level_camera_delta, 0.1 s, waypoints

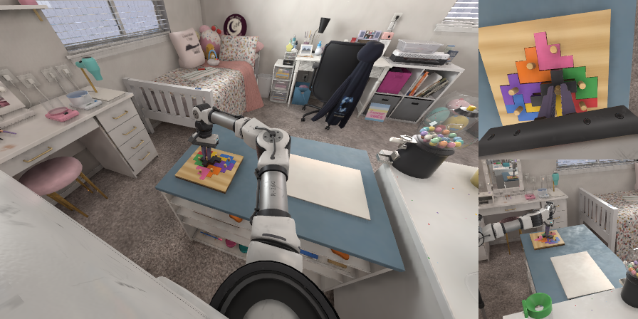R -159 546 566, -4 99 -16, -97 0 24, 12. Base. Camera 599, 0 71 71, 100 0 0

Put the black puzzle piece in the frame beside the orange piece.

R500516500501501500488 B499500500
